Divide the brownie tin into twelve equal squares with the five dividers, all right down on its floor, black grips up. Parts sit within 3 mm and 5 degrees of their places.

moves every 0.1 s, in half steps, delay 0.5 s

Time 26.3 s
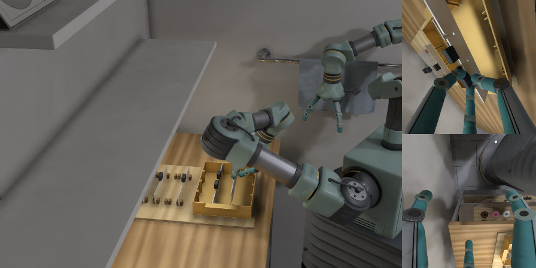C529 R612722674500600500432500426142t500418647i571541647m429541647e678638669 L526731606451587509586550491019t500513647i518495652m481493653e511667547

L501530496
hold
L501504498
hold
hold
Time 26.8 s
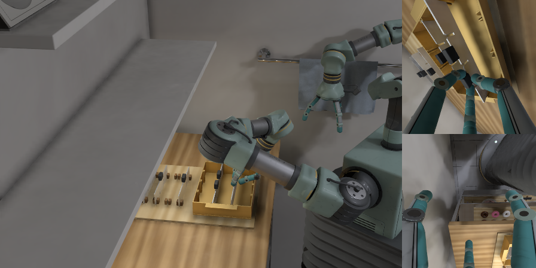C529 R612722674500600500432500426142t500418647i571541647m429541647e678638669 L526739606451587509586550491019t500513647i518495652m481493653e510671550

hold
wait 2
L501500498
hold
hold
Li508493499m491493499
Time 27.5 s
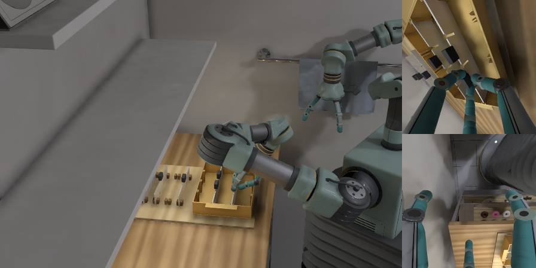C529 R612722674500600500432500426142t500418647i571541647m429541647e678638669 L526743606451587509586550491019t500513647i518495652m481493653e509674551

Li508492499
Li507491499m492493499
Li506494498m495496498
L501498496i501498497m500499497
Lm502500496
Li499501498
Lm501500498
hold
Li500500499
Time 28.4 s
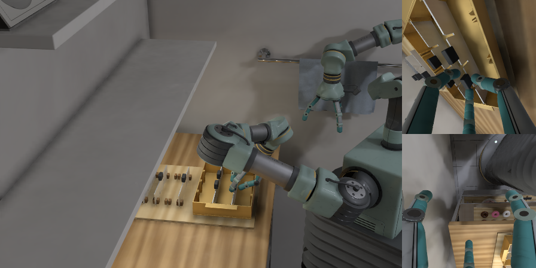C529 R612722674500600500432500426142t500418647i571541647m429541647e678638669 L526743606451587509586550491033t500513647i525486650m473486651e509674551

hold
hold
hold
hold
hold
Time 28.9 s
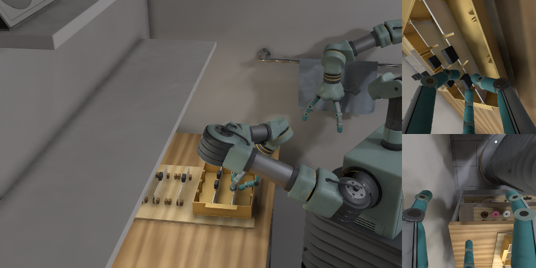C529 R612722674500600500432500426142t500418647i571541647m429541647e678638669 L526743605451587509586550491031t500514647i525486647m476486647e509674551

hold
hold
hold
L501480498
L498462499
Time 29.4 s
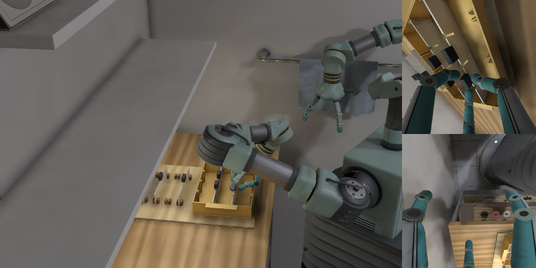C529 R612722674500600500432500426142t500418647i571541647m429541647e678638669 L526743605451587509586550491031t500514647i525486646m476486647e509674551

L482450505e503482478
L463454511499500497500
L428466523497502495500
L397480532496504492500
L374490540497506491500
L367496542495508490500
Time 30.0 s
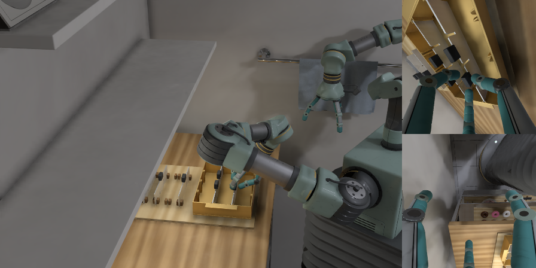C529 R612722674500600500432500426142t500418647i571541647m429541647e678638669 L526740606451587509586550491031t500514647i525486646m476486647e510671549

L369500542496508492500
L380502539497506495500
L407512529499504496500
L439518520499502497500
L470516509
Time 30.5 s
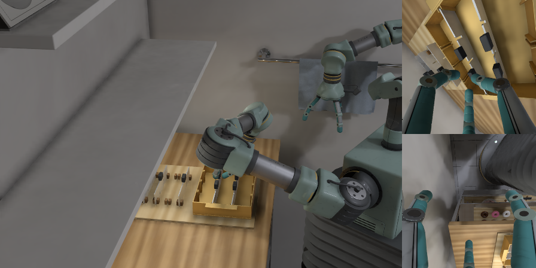C529 R612722674500600500432500426142t500418647i571541647m429541647e678638669 L510734611455589508588546489031t500514647i525486646m476486647e508672543

hold
hold
hold
hold
hold
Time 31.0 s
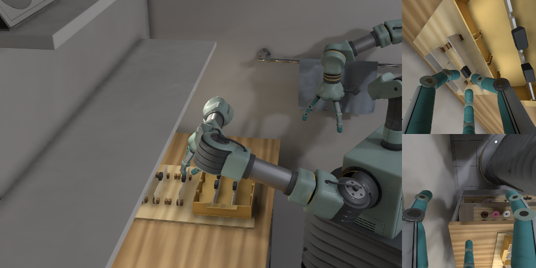C529 R612722674500600500432500426142t500418647i571541647m429541647e678638668 L486737619460591507590541484031t500514647i525486646m476486647e507677545

L500514500499500496500
L498530499501500492500
L498538499
L498532499
L503518499501500498500
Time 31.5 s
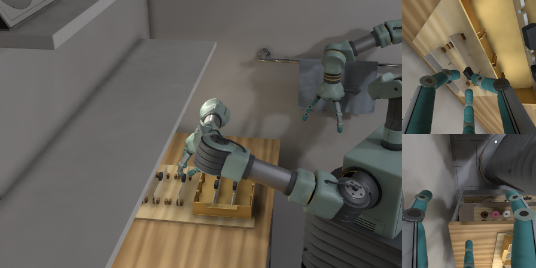C529 R612722674500600500432500426142t500418647i571541647m429541647e678638668 L485738620460591507590541484031t500514647i525486646m476486647e506678546

L503506499
hold
hold
hold
hold
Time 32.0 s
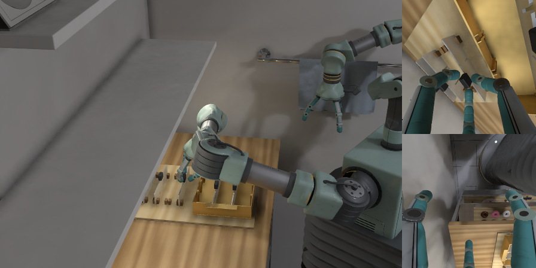C529 R612722674500600500432500426142t500418647i571541647m429541647e678638669 L484744620463593507591537484031t500514647i525486646m476486647e505682546

Li491505500m509505500
Li490505502m509505502
Li490505501m509505501
Li490505501m510505501
Li490504500m510505500
Li489503500m512504499
Li485504498m515505497
hold
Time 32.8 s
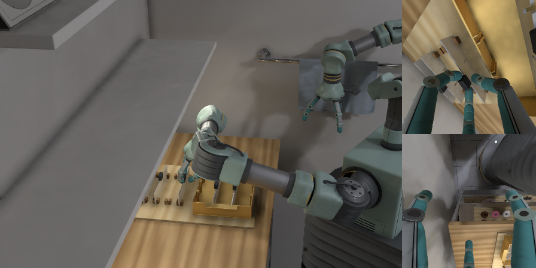C529 R612722674500600500432500426142t500418647i571541647m429541647e678638669 L484745620464593507591537484024t500514647i520489647m480489648e505683546

hold
hold
L501490496499500502500
L501474496498500506500
L506450496500500513500
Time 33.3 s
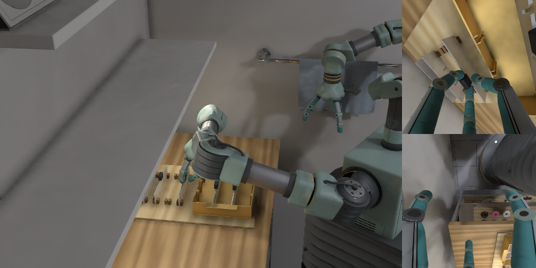C529 R612722674500600500432500426142t500418647i571541647m429541647e678638669 L484744620463593507591537484021t500514647i518491652m481491652e505682546

L512428495503500518500e511464497
L522416490503500516500
L528416484502496507500
L536432478501484498500
L542452474501470492500
L544474474500452487500
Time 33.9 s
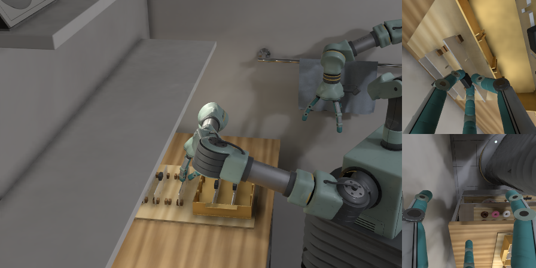C529 R611722674500600500432500426142t500418647i571541647m429541647e678638669 L484741620461592507590540484020t500513647i518493653m481493653e506680546

L543486478500436485500
L542494482499426489500
L540496481500422494500
L537498482499422497500
L537496482500422500500
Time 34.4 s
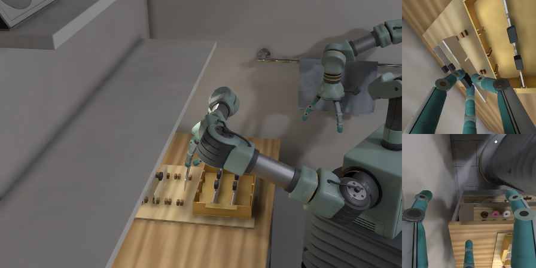C529 R612722674500600500432500426142t500418647i571541647m429541647e678638669 L490725617456590505589544491020t500513647i518493653m481493653e509670544

L535498482500422500500
L536498480500422500500
L535498477500422500500e500514521
L537498476500424500500
L538498474500426500500
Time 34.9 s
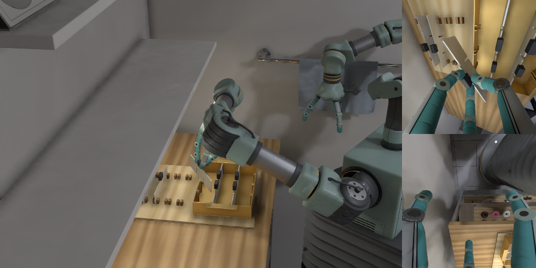C529 R612722674500600500432500426142t500418647i571541647m429541647e678638669 L499724612466593484584538538020t500513647i518493653m481493653e512667551

L538496472500432500500
L538496474500446500500
L535498477500462500500
L522498484
hold
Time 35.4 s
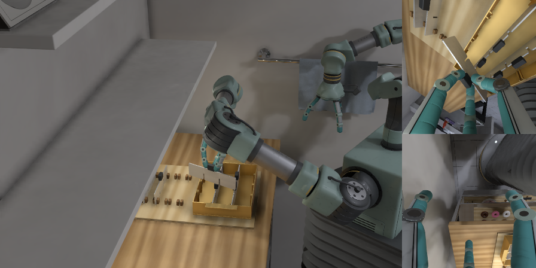C529 R612722674500600500432500426142t500418647i571541647m429541647e678638668 L507724607480593468549538578020t500513647i518493653m481493653e513668556

L504496495500498500500
hold
hold
hold
hold
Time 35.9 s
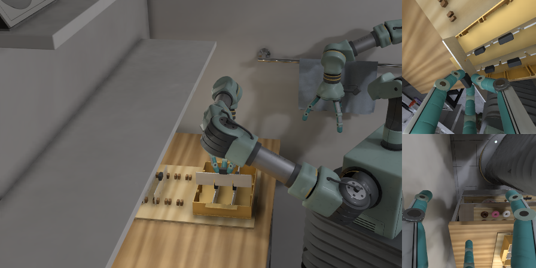C529 R612722674500600500432500426142t500418647i571541647m429541647e678638668 L515724602494593463516538591020t500513647i518493653m481493653e512670554

hold
hold
L503512499504502501500
L503526499508506502500
L501534496
L501530496
L501518498
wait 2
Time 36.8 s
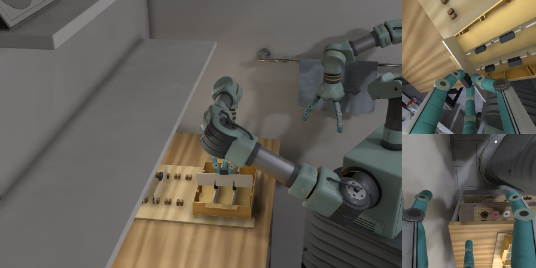C529 R612722674500600500432500426142t500418647i571541647m429541647e678638668 L515725602493593464516537592020t500513647i518493653m481493653e511672553

L503498497502500501500
hold
L501498496
hold
hold
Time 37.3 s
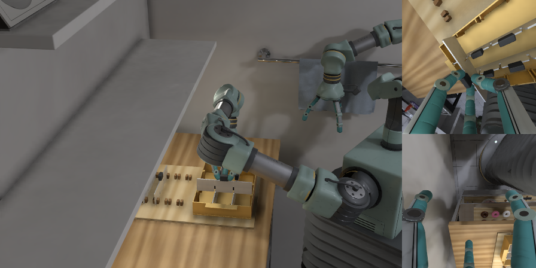C529 R612722674500600500432500426142t500418647i571541647m429541647e678638668 L515730602492594466518535592020t500513647i518493653m481493653e509675553

hold
L501502498
L501510498
L501524498
L503536499
L503544499
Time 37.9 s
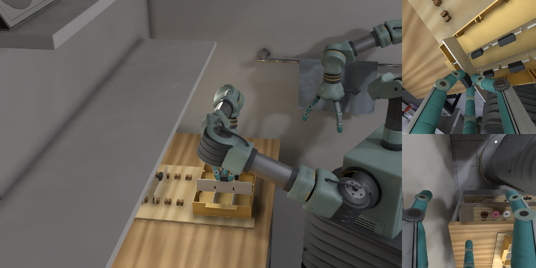C529 R612722674500600500432500426142t500418647i571541647m429541647e678638668 L515730602492594467518534592020t500513647i518493653m481493653e509675552

L503546499
L501540498
L501530498
hold
hold
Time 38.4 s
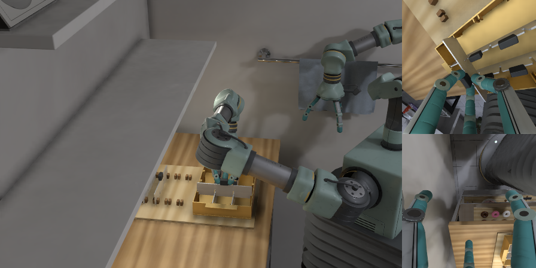C529 R612722674500600500432500426142t500418647i571541647m429541647e678638668 L515735602492594467518534592020t500513647i518493653m481493653e508678552

hold
hold
hold
Li509493499m492493499
Li508492499m492492499
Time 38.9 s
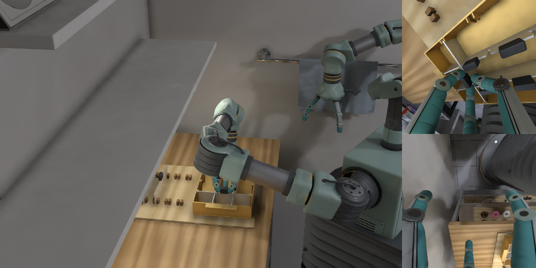C529 R612722674500600500432500426142t500418647i571541647m429541647e678638668 L515742602492594467518534592020t500513647i518493653m481493653e506684553

Li508492499m493491499
Li507494498m494495498
Li502498497m499499497
Li500500497m501501497
Li497502497m502501497
Lm501501498
Li499501498
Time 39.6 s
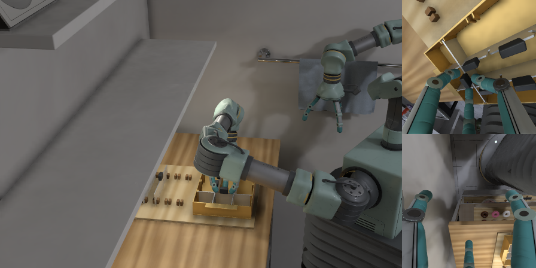C529 R612722674500600500432500426142t500418647i571541647m429541647e678638668 L515742602492594467518534592032t500513647i526485652m475485652e506684553

hold
hold
hold
hold
hold
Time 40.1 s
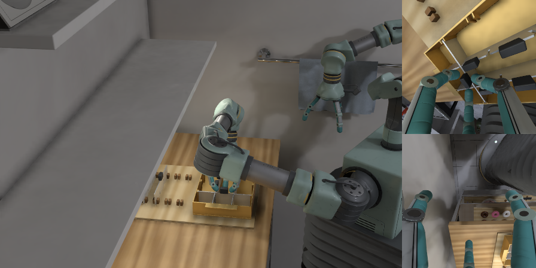C529 R612722674500600500432500426142t500418647i571541647m429541647e678638668 L515742602492594467518534592031t500513647i524486648m476486647e506684553

hold
hold
hold
hold
hold
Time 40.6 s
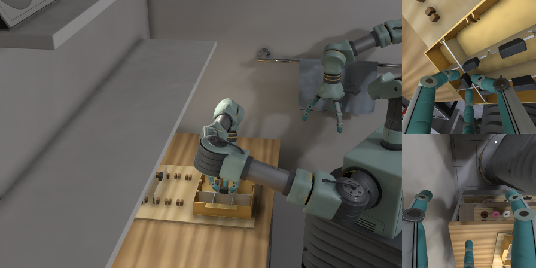C529 R612722674500600500432500426142t500418647i571541647m429541647e678638668 L515742602492594467518534592031t500514647i525486647m476486647e506684553

L501480496e501496503
L498462499500502500500
L479452508498512499500
L458460518496524501500
L435474527493546502500
L422486534491564503500
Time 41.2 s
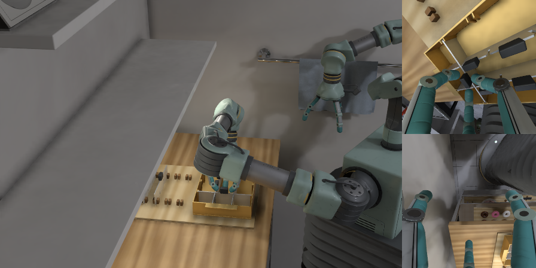C529 R612722674500600500432500426142t500418647i571541647m429541647e678638668 L515742602492594467518534592031t500514647i525486647m476486647e506684553

L418492533489576507500
L423496532489582509500
L428498527491584510500
L431498526491584510500
L431498524492584512500e492508487
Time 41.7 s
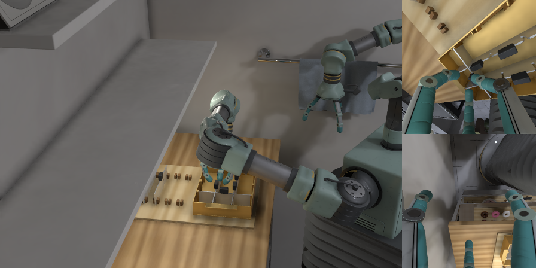C529 R612722674500600500432500426142t500418647i571541647m429541647e678638669 L509735605488593466529536589031t500514647i525486647m476486647e509677555

L431498524493582515500
L427500525495582517500
L424500526496582520500
L417504528498576520500
L417508528498568518500
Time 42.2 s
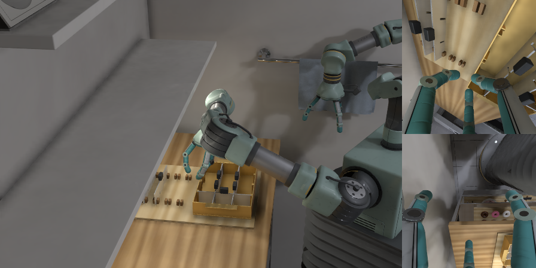C529 R612722674500600500432500426142t500418647i571541647m429541647e678638669 L490735613461589475574546549031t500514647i525486647m476486647e511673557

L434514523500546506500
L455518515501526498500
L480514508500510494500
L493506502
hold
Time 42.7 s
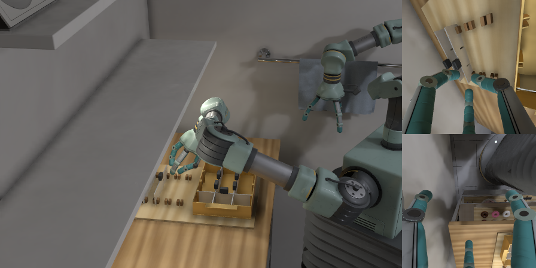C529 R612722674500600500432500426142t500418647i571541647m429541647e678638669 L473735621442582501582558499031t500514647i525486647m476486647e507677549

hold
hold
hold
L503514499499498491500
L503530499499498485500
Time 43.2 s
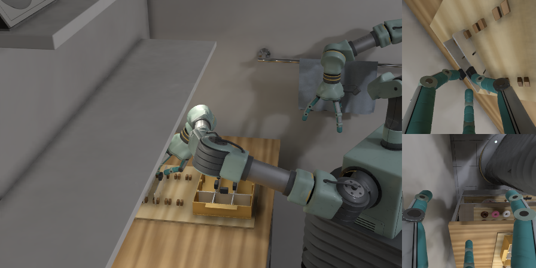C529 R611722674500600500432500426142t500418647i571541647m429541647e678638669 L465738624444582510581557485031t500514647i525486647m476486647e506681548

L503536499499498485500
L501530498499500489500
L501518498
hold
hold
hold
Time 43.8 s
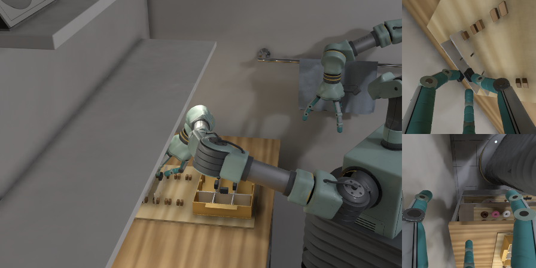C529 R612722674500600500432500426142t500418647i571541647m429541647e678638669 L465742624448585509584553485031t500514647i525486647m476486647e505683549

hold
hold
Li491505502m509505502
hold
Li490505501m510506501
